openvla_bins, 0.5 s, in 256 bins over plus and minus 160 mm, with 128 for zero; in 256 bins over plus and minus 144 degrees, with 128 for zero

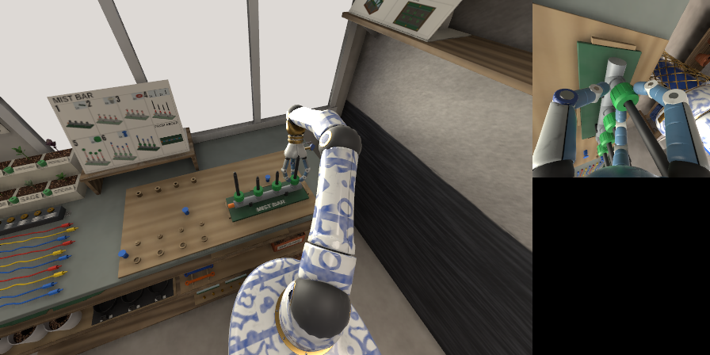R 118 -1 877, 2 92 38, 4 38 -92, 41, tips 0 -28 146, 25 15 146, -25 14 147. Base. Camera 1514, 0 -66 -75

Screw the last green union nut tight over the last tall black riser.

127 128 128 128 126 125 34 128 133 125 121 123 123 135 124 123 128 128 128
